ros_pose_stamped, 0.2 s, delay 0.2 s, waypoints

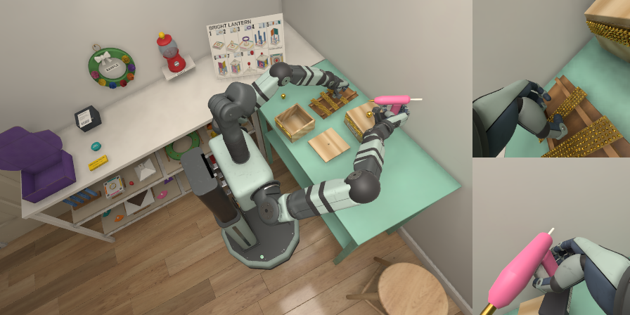R 677 -71 244, 52 78 -33, 83 -55 1, 46, tips 12 8 104, 17 66 106, 3 67 105, -10 67 102. L 678 226 38, 2 1 -100, -99 -16 -2, 20, tips 14 -17 90, 14 -62 91, 5 -37 62, -8 -33 55. Base. Camera -3 -480 1173, 4 50 -86, 89 -42 -20
right_pose: {position: {x: 0.6769, y: -0.0706, z: 0.2444}, orientation: {x: -0.719, y: -0.387, z: -0.510, w: 0.271}}
right_gripper: {position: 0.0455}
right_thumb: {thumb_x: 0.0120, thumb_y: 0.0084, thumb_z: 0.1045}
right_index: {index_x: 0.0175, index_y: 0.0664, index_z: 0.1057}
right_middle: {middle_x: 0.0034, middle_y: 0.0667, middle_z: 0.1054}
right_ring: {ring_x: -0.0101, ring_y: 0.0674, ring_z: 0.1022}
left_pose: {position: {x: 0.6782, y: 0.2261, z: 0.0382}, orientation: {x: -0.762, y: 0.647, z: -0.005, w: 0.008}}
left_gripper: {position: 0.0199}
left_thumb: {thumb_x: 0.0139, thumb_y: -0.0168, thumb_z: 0.0902}
left_index: {index_x: 0.0137, index_y: -0.0618, index_z: 0.0912}
left_middle: {middle_x: 0.0053, middle_y: -0.0367, middle_z: 0.0623}
left_ring: {ring_x: -0.0082, ring_y: -0.0334, ring_z: 0.0553}
base: {forward: 0.0000, left: 0.0000, turn_left: 0.000}

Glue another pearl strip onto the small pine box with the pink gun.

right_pose: {position: {x: 0.6769, y: -0.0705, z: 0.2443}, orientation: {x: -0.718, y: -0.387, z: -0.511, w: 0.271}}
right_gripper: {position: 0.0298}
right_thumb: {thumb_x: 0.0150, thumb_y: 0.0184, thumb_z: 0.1035}
right_index: {index_x: 0.0175, index_y: 0.0619, index_z: 0.1047}
right_middle: {middle_x: 0.0032, middle_y: 0.0628, middle_z: 0.1048}
right_ring: {ring_x: -0.0107, ring_y: 0.0655, ring_z: 0.1015}
left_pose: {position: {x: 0.6773, y: 0.2243, z: 0.0162}, orientation: {x: -0.762, y: 0.647, z: -0.008, w: 0.011}}
left_gripper: {position: 0.0201}
left_thumb: {thumb_x: 0.0139, thumb_y: -0.0161, thumb_z: 0.0911}
left_index: {index_x: 0.0142, index_y: -0.0615, index_z: 0.0921}
left_middle: {middle_x: 0.0054, middle_y: -0.0368, middle_z: 0.0608}
left_ring: {ring_x: -0.0082, ring_y: -0.0333, ring_z: 0.0554}
base: {forward: 0.0001, left: 0.0002, turn_left: 0.000}
